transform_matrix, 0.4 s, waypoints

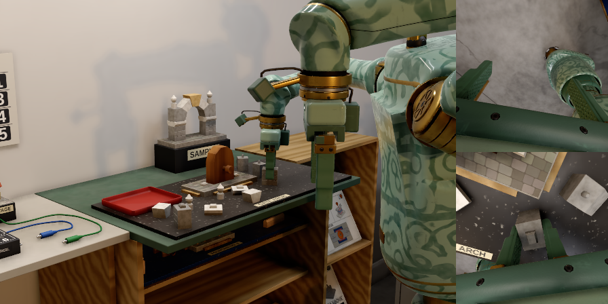R 396 -324 39, 1 0 -100, -8 -100 0, 30. L 320 440 229, 0 0 -100, 0 -100 0, 110. Base. Camera 378 1256 468, 8 -97 -23, -100 -8 0
right matrix: 0.997 -0.082 0.015 0.396 -0.082 -0.997 -0.005 -0.324 0.015 0.004 -1.000 0.039; gripper: 0.030
left matrix: 1.000 0.000 -0.001 0.320 0.000 -1.000 0.000 0.440 -0.001 0.000 -1.000 0.229; gripper: 0.110
base: 0.000 0.000 0.000

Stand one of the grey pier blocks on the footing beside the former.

right matrix: 0.996 -0.082 0.015 0.396 -0.082 -0.997 -0.004 -0.324 0.015 0.003 -1.000 0.050; gripper: 0.020
left matrix: 1.000 0.000 0.000 0.320 0.000 -1.000 0.000 0.440 0.000 0.000 -1.000 0.229
base: 0.000 0.000 0.001
